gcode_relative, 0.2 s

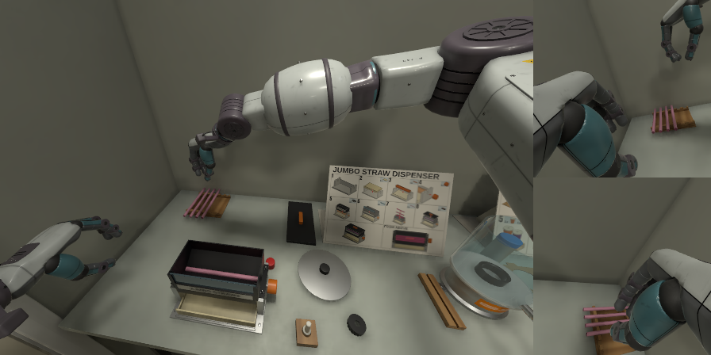R 782 41 277, 7 15 -99, 83 55 14, 18, tips 21 39 153, 30 77 155, 6 77 154. L 598 274 208, 49 -30 -82, -86 1 -51, 46, tips 21 -24 153, 30 -91 155, 6 -91 154. Base. Camera 230 -24 588, 81 -23 -54, -27 -96 0

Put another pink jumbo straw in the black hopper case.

T1 G91 G1 X33.0 Y1.2 Z-15.6 A1.2 B-0.3 C7.3 S18.0
T2 G91 G1 X0.0 Y0.0 Z0.0 A0.0 B0.0 C0.0 S46.8
